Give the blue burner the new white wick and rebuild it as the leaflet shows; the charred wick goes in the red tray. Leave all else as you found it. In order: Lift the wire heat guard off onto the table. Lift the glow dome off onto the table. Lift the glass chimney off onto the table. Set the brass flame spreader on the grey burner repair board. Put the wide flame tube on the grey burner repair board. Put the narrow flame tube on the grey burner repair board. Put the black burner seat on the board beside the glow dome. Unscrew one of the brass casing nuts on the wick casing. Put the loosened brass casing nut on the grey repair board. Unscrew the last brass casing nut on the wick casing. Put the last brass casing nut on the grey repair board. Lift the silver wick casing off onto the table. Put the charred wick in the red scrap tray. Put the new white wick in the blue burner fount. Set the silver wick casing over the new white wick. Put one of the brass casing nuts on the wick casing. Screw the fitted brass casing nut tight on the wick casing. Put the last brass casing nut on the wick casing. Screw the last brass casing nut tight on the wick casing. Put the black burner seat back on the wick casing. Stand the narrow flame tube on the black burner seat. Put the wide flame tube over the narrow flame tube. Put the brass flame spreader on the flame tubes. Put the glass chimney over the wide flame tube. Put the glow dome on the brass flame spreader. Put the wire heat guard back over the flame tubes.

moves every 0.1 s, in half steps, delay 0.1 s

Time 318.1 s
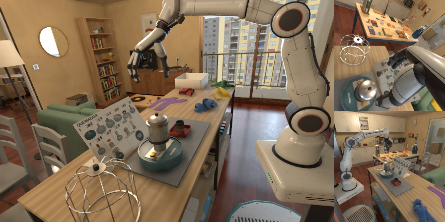C524 R479538433501600499404501472110t522501677i534631678m509632678r486557594l470555585e600496405

hold
hold
R503496500
Ri499498500
R498500493500502500500t499506500i499493500m500494500
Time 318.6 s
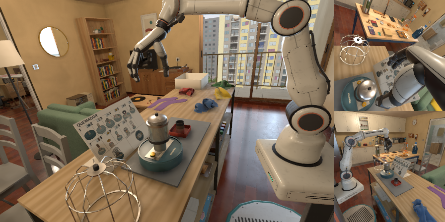C524 R479538433501600499404501472110t522501677i534631678m509632678r486557594l470555585e600497405

R493508483500504500500t499512500i500488500m500488500
R484516470500506500500t500512500i500487500m500488500
R476524454500508503500t500511500i500487500m500488500
R469532442500510503500t500510500i500488500m500488500
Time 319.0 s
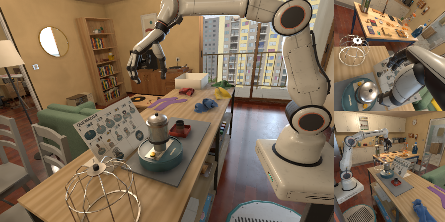C524 R476541429501600499403501476084t521513677i533617678m509619678r486557594l470555585e600496403

R464536435501512501500t500510500i500488500m500488500
R463538431501514501500t500510500i500488500m500488500
R461538430500514503500t500510500i500488500m500488500
R461538430500514503500t500510500i500496500m500494500
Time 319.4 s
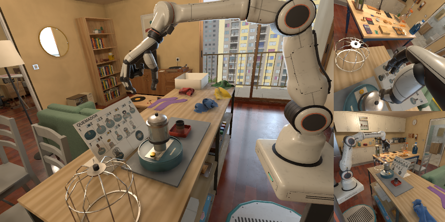C524 R468550415501600499401501485055t521526677i534601678m509603678r486557594l470555585e598497399

R461538430500514503500t500510500i500497500m500495500
R463538431500512503500t500501499i500498500m500497499
R463538431500512503500t501505498i500494499m500494498r500500497l500501497
R461538433500514503500t500499500i500501500m500499500r499500500l500501500
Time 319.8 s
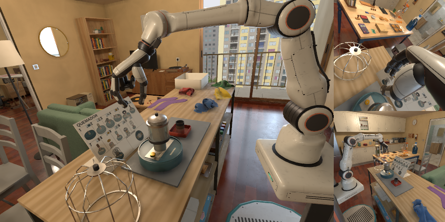C524 R459559400501600499400501495040t521534676i534595678m509596678r486557594l470555585e593498395

R461538430500514503500t500505500i500499500m500499500r500500499l500500499
R463538431500512503500t500510498i499497499m500497499r500501496l500500497
R461538433500512503500t500502500i500500501m500501500r500500501l500499501
R461538433500514503500t500501500i500499500m500499500r500500501l501500501
